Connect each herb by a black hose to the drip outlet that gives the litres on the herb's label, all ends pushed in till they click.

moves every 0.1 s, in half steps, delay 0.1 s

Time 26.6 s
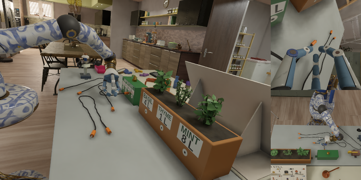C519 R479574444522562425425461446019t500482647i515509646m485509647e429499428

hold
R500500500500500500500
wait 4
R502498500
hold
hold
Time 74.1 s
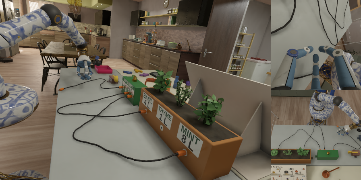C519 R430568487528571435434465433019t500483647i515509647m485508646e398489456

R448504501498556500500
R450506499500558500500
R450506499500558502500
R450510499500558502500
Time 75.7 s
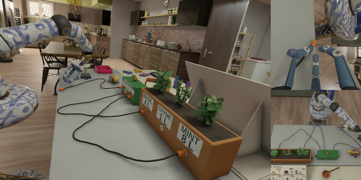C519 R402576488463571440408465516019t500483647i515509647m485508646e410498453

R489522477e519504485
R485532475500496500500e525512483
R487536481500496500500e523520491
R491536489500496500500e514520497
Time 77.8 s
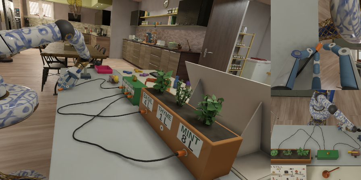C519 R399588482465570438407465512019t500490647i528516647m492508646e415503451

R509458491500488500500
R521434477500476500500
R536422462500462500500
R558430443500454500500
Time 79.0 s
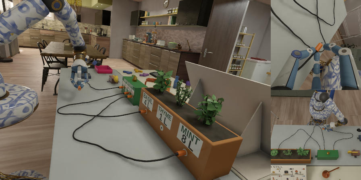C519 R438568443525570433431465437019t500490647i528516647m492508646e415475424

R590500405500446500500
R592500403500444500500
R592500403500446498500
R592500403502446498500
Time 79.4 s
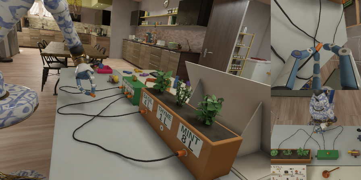C519 R458568424549570447460464416019t500490647i528516647m492508646e411466407

R592502403502446500500
R592500403502444500500
R592500403502444498500e477488418
R592500403502446498500e487500413
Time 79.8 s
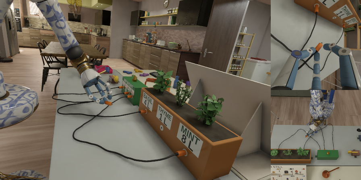C519 R478568404565570469494464407019t500490647i528516647m492508646e404460392

R592500403502446498500e496514408
R594502404500446498500e502528396
R596504406500446498500e511548382
R599516418502448498500
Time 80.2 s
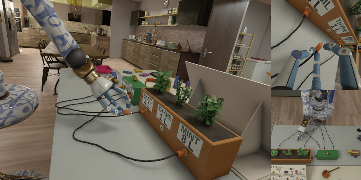C519 R497568385572569495529464412019t500490647i528516647m492508646e403462373

R598526436502450498500
R584536463500460498500
R565540488500472498500
R540532502502484498500
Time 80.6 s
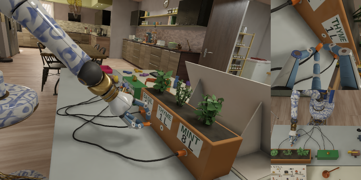C519 R515574375569570518555464425019t500490647i528516647m492508646e409477353

R524522503502492498500
R510510503
hold
R500500502500500500500
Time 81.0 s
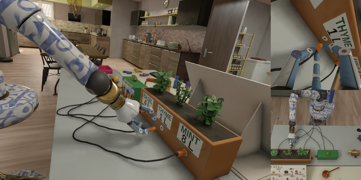C519 R520578376569569522559464428019t500490647i528516647m492508646e414485350

hold
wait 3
R508496504
R515494509500498502500
R521496511
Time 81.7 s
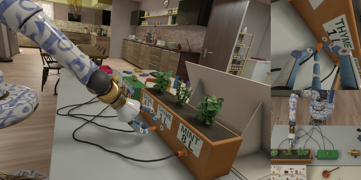C519 R521578377569569522560464428019t500490647i528516647m492508646e414485350

R522500507500498502500
R518504503500498502500
R514506501
R512506501
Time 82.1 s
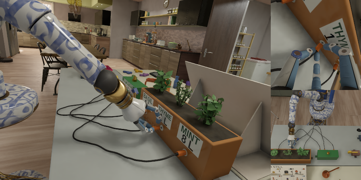C519 R525578378567570523561465429019t500490647i528516647m492508646e418486354

R510504501
R512500503
R512496505
R510496505
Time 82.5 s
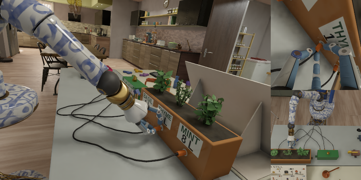C519 R526579378567571523562465429019t500490647i528516647m492507646e419487355

hold
R508498502
hold
R508498504
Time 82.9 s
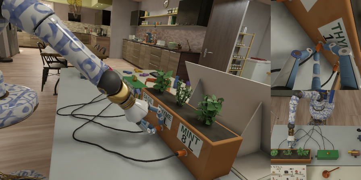C519 R526578378567571523562465429019t500490647i528516647m492507646e419487355

R512498505
R518496507
R521496509
R521498509
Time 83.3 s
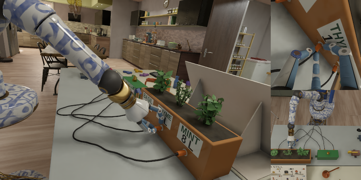C519 R527578379567571523562465429020t500489647i528516647m491506646e420487356

R523498509
R520500507
Ri504502501
R519500509i506504502
hold
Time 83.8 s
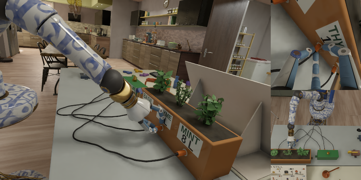C519 R528578379567571523562465430019t500488647i526515646m491505646e421487357

hold
R510500505i502502500
R500500502i503503500
R494502500i504503500
R492502500i505503501
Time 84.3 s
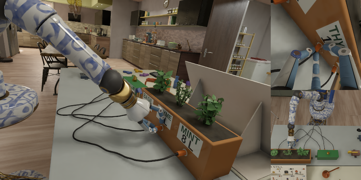C519 R528578379567570523562465429019t500489647i527516646m491506646e420487356

R494500500t500508497i503501501m509491494
Rt500506497i499499500m508489494
hold
Ri498498500
Rt500492499i487492499m492501500
R498498500t500484499i491494500m485505500
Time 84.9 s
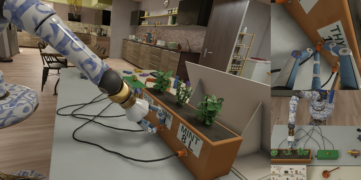C519 R527578379567570523561465429020t500490647i529517647m492508646e419487356

R498496500t500483499i493496500m483505500
R484480493t500490500m489505501
R465460486t500499501m498501501
R447436479t500503501
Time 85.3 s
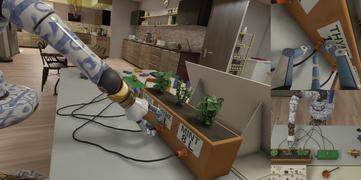C519 R526577379567570523561465429033t500474646i520511647m478512646e418485355

R439420474m503499500
R437410474
R443412477
R455428481
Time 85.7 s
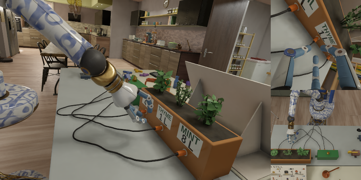C519 R514561374568570523561464429030t500477647i520511647m480511647e404473354

R469448486500498500500
R484474493
R496490498
hold
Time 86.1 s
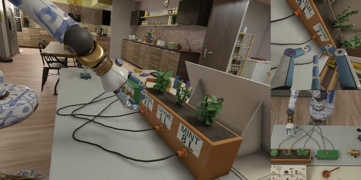C519 R507550371567570523561464430030t500477647i520511647m480511647e395465355

hold
hold
hold
hold
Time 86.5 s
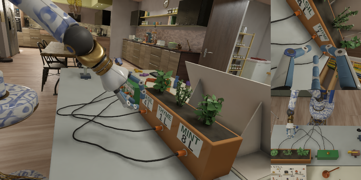C519 R507550371567570523561464430030t500477647i520511647m480511647e395465355

hold
hold
hold
hold
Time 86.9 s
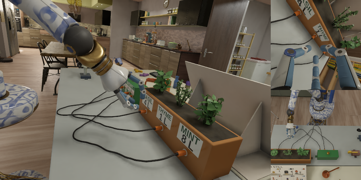C519 R507550371567570523562464430030t500477647i520511647m480511647e395465355

done
